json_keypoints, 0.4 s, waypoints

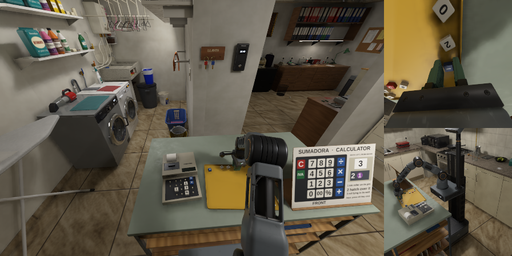R 552 -164 25, -1 0 -100, 100 -2 -1, 23. Base. Camera 28 159 702, 82 -7 -57, -9 -100 0
{"arm": {"points": [552.2, -164.2, 144.6, 530.2, -163.3, 24.7, 573.1, -164.4, 24.5]}, "base": [0.0, 0.0, 0.000]}

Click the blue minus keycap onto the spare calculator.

{"arm": {"points": [552.2, -164.5, 144.1, 541.8, -164.0, 24.1, 561.8, -164.5, 24.1]}}
